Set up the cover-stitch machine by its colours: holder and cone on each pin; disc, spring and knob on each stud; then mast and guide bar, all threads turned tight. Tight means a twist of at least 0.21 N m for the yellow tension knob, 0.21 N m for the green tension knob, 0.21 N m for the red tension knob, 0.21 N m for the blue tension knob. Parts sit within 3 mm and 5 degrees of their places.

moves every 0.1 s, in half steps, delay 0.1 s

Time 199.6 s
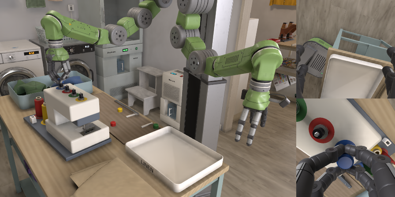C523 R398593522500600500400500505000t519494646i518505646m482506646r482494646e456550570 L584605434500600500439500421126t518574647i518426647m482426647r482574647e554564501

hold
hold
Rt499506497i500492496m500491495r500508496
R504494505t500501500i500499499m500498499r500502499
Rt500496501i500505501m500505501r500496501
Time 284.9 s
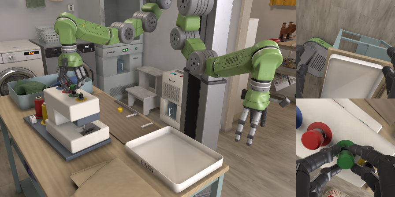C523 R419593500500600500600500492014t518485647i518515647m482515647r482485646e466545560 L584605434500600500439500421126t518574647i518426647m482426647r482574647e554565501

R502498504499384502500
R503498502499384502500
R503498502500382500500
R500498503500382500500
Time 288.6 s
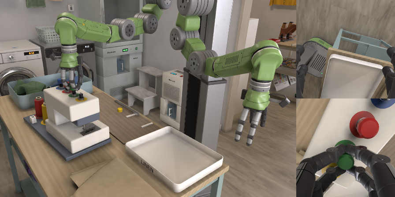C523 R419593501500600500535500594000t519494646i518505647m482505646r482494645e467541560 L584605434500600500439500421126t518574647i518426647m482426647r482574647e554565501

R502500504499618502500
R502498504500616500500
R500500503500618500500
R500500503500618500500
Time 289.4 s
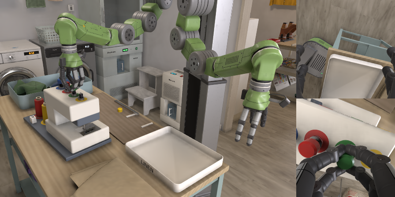C523 R419594500500600500578500438000t519494646i518505647m482505646r482494645e466547560 L584605434500600500439500421126t518574647i518426647m482426647r482574647e554565501

R502498504500618500500
R502500504500618500500
R502498504500618500500
R502498504500618500500
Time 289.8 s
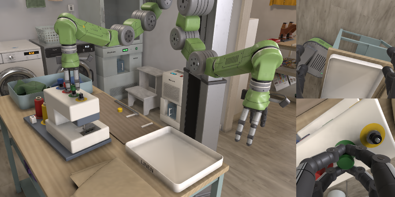C523 R419594500500600500501500400000t519494646i518505647m482505646r482494645e466548559 L584605434500600500439500421126t518574647i518426647m482426647r482574647e554565501

R502500504500618500500
R502500504499618502500
R504498505499618502500
R504498505500610500500
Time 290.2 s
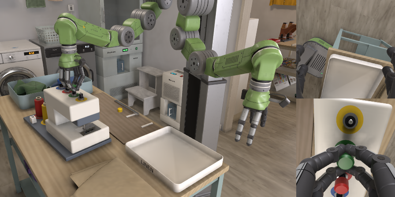C523 R419594501500600500423500437000t519495646i518505646m482506646r482494645e466549559 L584605434500600500439500421126t518574647i518426647m482426647r482574647e554565501

R502500504500600500500
R502498504500574500500r500514493
R504498505498534499500
hold
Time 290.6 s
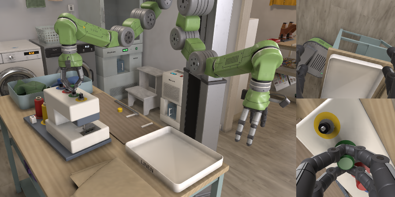C523 R419594500500600500401500485000t519497645i518503645m482506646r482494645e466549559 L584605434500600500439500421126t518574647i518426647m482426647r482574647e554565501

hold
Ri500486493
R502496504t499504498i500492496m500490495r500508496
Rt499495500i500503499m500501499r500498499
R502494504499494502500t499489501i500511501m500508500r500492501
R502496504499462502500t499488501i500512501m500510500r500492501
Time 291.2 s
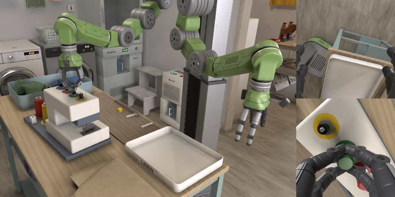C523 R419594500500600500401500484000t519492646i518506645m482508646r482492645e466550559 L584605434500600500439500421126t518574647i518426647m482426647r482574647e554565501

R502498504500426500500t500491501i500512501m500509501r500492501
R502500504500400500500t500497501i500505501m500504501r500496501
R500498503500388500500i500501500
R500498503500384500500t500501500i500499500
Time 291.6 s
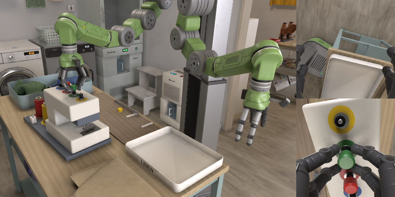C523 R419593501500600500434500425016t518484647i518516647m482516647r482484647e466549559 L584605434500600500439500421126t518574647i518426647m482426647r482574647e554565501

R503498502500382500500m500499500r500501500
R503498502500382500500i500499500
R502498504500382500500
R502498504500382500500
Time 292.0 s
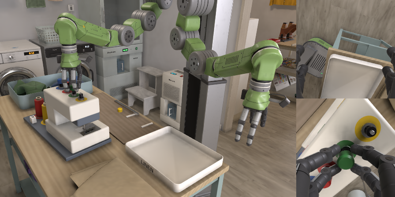C523 R419593501500600500517500402015t518485647i518515646m482515647r482485647e466548559 L584605434500600500439500421126t518574647i518426647m482426647r482574647e554565501

R500498503500384500500
R502498501500384500500
R503498502500382500500
R503498502500382500500
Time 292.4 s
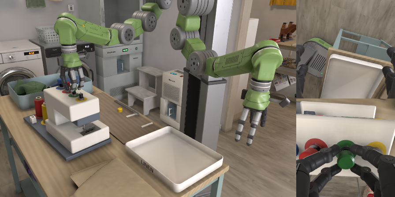C523 R419593500500600500581500442014t518485647i518515646m482515647r482485647e466546559 L584605434500600500439500421126t518574647i518426647m482426647r482574647e554565501

R502498504500382500500
R502498504500382500500
R502498504500382500500
R500498503499382502500
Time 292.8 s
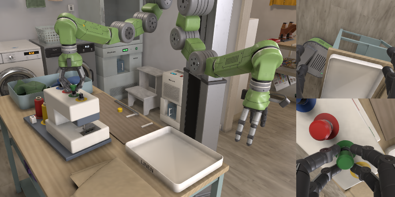C523 R419594501500600501593500537014t518485647i518515646m482515647r482485647e467544560 L584605434500600500439500421126t518574647i518426647m482426647r482574647e554565501

R502498501498382499500
R503498502500382500500
R502496504499382502500
R502500504500382500500
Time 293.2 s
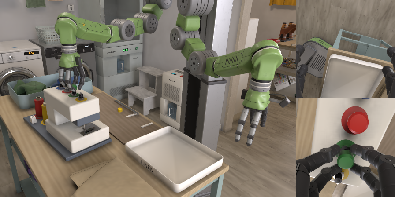C523 R419593500500600500539500592014t518485647i518515646m482515647r482485647e467542560 L584605434500600500439500421126t518574647i518426647m482426647r482574647e554565501

R502498504500384500500
R502498504500384500500
R502498504500382500500
R500496503500382500500
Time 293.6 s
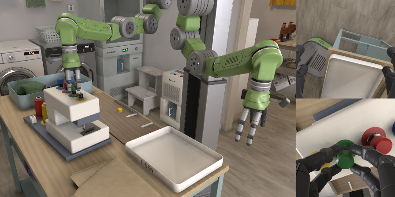C523 R419593501500600500444500583014t518485647i518515646m482515647r482485647e467538561 L584605434500600500439500421126t518574647i518426647m482426647r482574647e554565501

R500498503500384500500
R502498504498394499500
R502498504498412499500
R500498503500448500500
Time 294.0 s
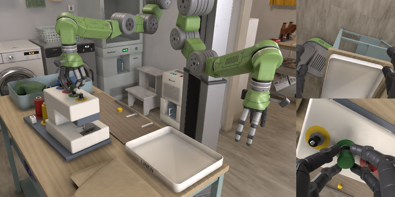C523 R419593501500600500403500526014t518485647i518515646m482515647r482485647e467535561 L584605434500600500439500421126t518574647i518426647m482426647r482574647e554565501

hold
hold
R503498502499500502500
hold
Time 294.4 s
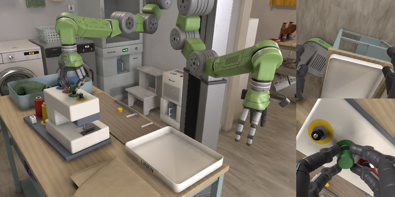C523 R419593501500600500401500511014t518485647i518515646m482515647r482485647e467534561 L584605434500600500439500421126t518574647i518426647m482426647r482574647e554565501

R502498504500500500500
hold
hold
Rt500503500i500498500m500497500r500503500
Rt500505500i500495500m500495500r500505500
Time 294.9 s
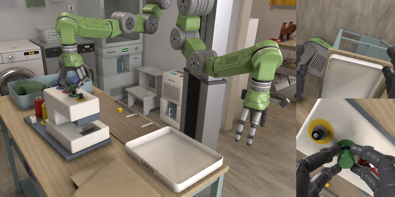C523 R419593501500600500401500511014t518485647i518515646m482515647r482485647e467534561 L584605434500600500439500421126t518574647i518426647m482426647r482574647e554565501

Rt500505500m500495500r500505500
Rt500505500i500495500m500495500r500505500
Rt500505500i500498500m500495500r500505500
Rt500501500i500500499m500495500r500506500
Rt500503498i500495498m500496498r500504498
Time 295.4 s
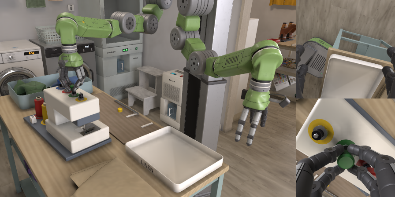C523 R419593501500600500401500511004t519491647i518512647m482509647r482492647e467534561 L584605434500600500439500421126t518574647i518426647m482426647r482574647e554565501

Rt500507496i500488495m500491495r500508495
R500500503500506500500t500509496i500486494m500489494r500510494
R502500501500538500500i500488495r500510495
R503498502500574500500
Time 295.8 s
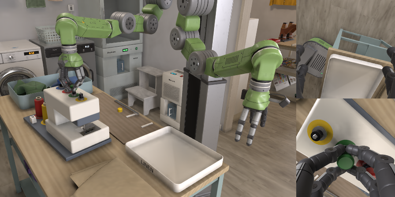C523 R419594501500600500403500523000t519494645i518507645m482507646r482495645e467534561 L584605434500600500439500421126t518574647i518426647m482426647r482574647e554565501

R505498504499598502500t499506497i500490496m500489495r500510495
R503498502499612502500t499507497i500488495m500487494r500512495
R503498502498616499500t499509496i500486494m500486493r500513494
R503498502498618499500m500485493
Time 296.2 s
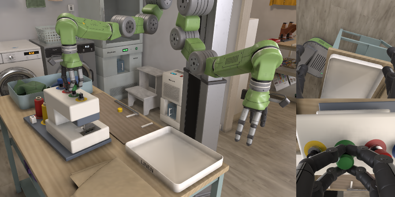C523 R419594501500600500449500586000t519494646i518507645m482507646r482495645e467538561 L584605434500600500439500421126t518574647i518426647m482426647r482574647e554565501

R502498501500618500500i500486493r500514493
R502498501500616500500
R502498501500616500500
R502498501500618500500
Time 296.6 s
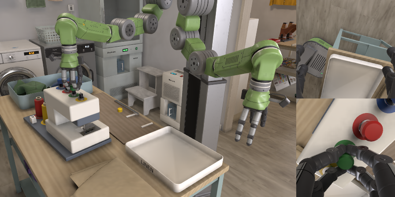C523 R419594501500600500534500594000t519495645i518507645m482507646r482496645e467542560 L584605434500600500439500421126t518574647i518426647m482426647r482574647e554565501

R500498503500618500500
R500498503500618500500
R500498503502618501500
R500498503502618501500
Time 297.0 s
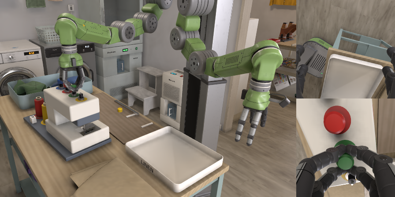C523 R419594500500600500595500532000t519495646i518506645m482507646r482496645e466545560 L584605434500600500439500421126t518574647i518426647m482426647r482574647e554565501

R500498503500618500500
R500500503500618500500
R502500504500618500500
R502498504500618500500
